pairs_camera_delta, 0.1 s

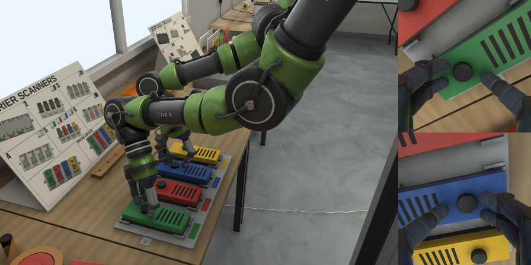R -69 82 956, -3 85 52, -90 -24 35, 35, tips 0 -27 145, 12 25 147, -12 25 147. L -131 177 799, -2 85 53, 53 46 -71, 35, tips 0 27 146, 12 -25 147, -12 -25 146. Base. Camera 623, 0 -86 -52

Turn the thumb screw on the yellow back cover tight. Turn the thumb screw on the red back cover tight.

R: position x=+0 y=-2 z=+1 rotation rx=+0.6 ry=-27.3 rz=-16.8 thumb thumb_x=+0 thumb_y=+0 thumb_z=+0 index index_x=+0 index_y=+1 index_z=+0 middle middle_x=+0 middle_y=+0 middle_z=+0 | L: position x=+2 y=-2 z=+1 rotation rx=+0.2 ry=-27.2 rz=-16.9 thumb thumb_x=+0 thumb_y=+0 thumb_z=+0 index index_x=+0 index_y=+0 index_z=+0 middle middle_x=+0 middle_y=+0 middle_z=+0 | base forward=+0 left=+0 turn_left=+0.0
